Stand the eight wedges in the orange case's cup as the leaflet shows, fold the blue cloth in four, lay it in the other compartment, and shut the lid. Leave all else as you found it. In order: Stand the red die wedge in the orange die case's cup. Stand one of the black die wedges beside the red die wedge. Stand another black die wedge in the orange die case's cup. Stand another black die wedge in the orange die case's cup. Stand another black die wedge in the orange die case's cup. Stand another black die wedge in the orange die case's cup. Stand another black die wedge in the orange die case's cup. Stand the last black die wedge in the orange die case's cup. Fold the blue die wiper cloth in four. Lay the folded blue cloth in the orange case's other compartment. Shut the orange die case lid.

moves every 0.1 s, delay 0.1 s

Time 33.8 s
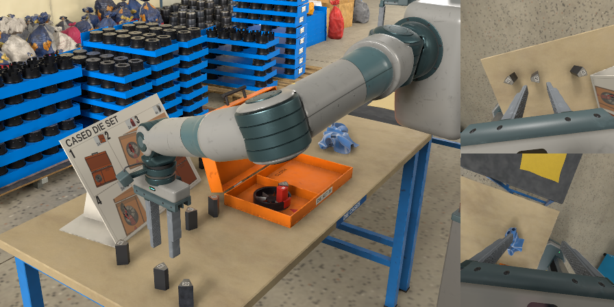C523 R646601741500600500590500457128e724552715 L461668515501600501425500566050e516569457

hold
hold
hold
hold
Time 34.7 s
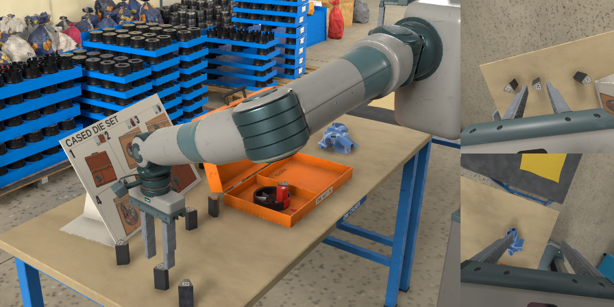C523 R645601741500600500590500457128e724552715 L461671514500600500425500566050e515569458

hold
hold
L501507498500499500500
L501515496500498500500
L501519496
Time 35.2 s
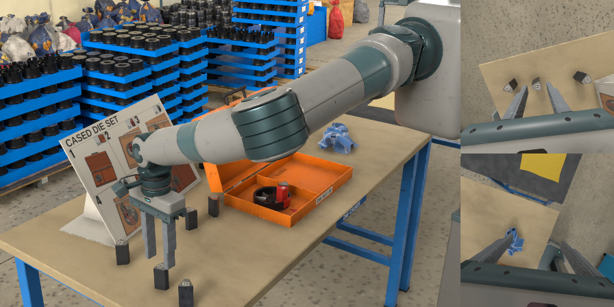C523 R646601741500600500590500457128e724552715 L461672513500600500425500566050e514569458

L501517497500498500500
L500512499
L501507499500499500460
L501503500500500500460
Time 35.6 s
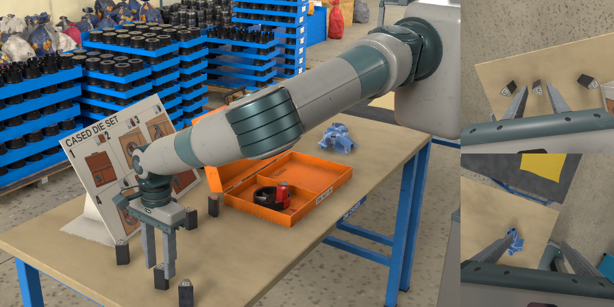C523 R645601741500600500590500457128e724552715 L460677513500600500423500564045e513569460

L501500500500500500460
L501499500500500500490
L502497502500500500490
L508483511500500500490
L517468523501502500500
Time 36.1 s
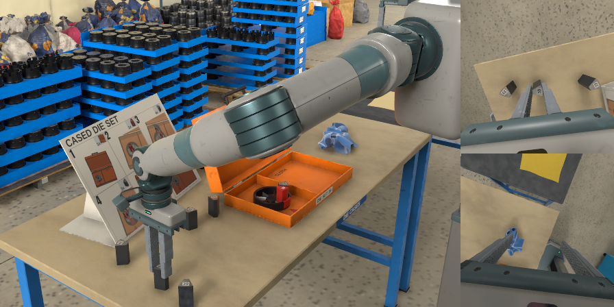C523 R645601741500600500590500457128e724553715 L461678513500600500423500564027e512569460

L528463540501508500500
L538467552500516500500
L543476560500525500500
L545481564500530500500
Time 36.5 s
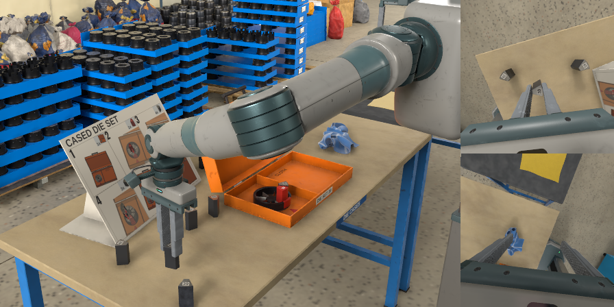C523 R646601741500600500590500457128e725552715 L469667526500600500431500572027e511568461

L546485565501533499500
L547486565501534499500
L547487564501535499500
L547486565500535500500
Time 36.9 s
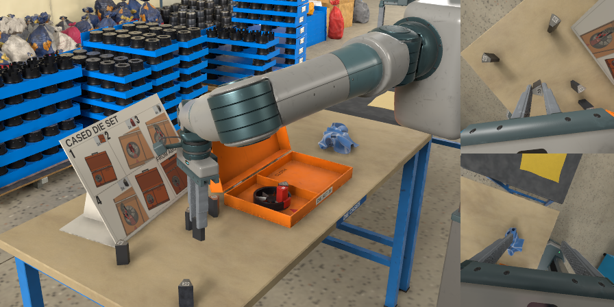C523 R645601741500600500590500457128e724552715 L484663547500600500461500592027e501566471

L548487565500535500500e456494560
L547488566500535500500e455491570
L547488565501535499500e458490577
L547489564500535499500
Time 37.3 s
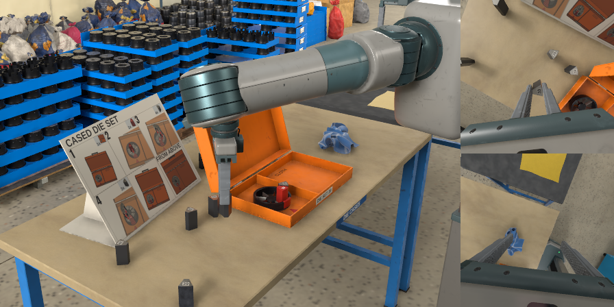C523 R645601741500600500590500457128e725552715 L499659569499600500500500600027e487564492

L547489564500534499500
L547489565501534500500
L547490565501533500500e480493598
L547491565501532499500e488493600
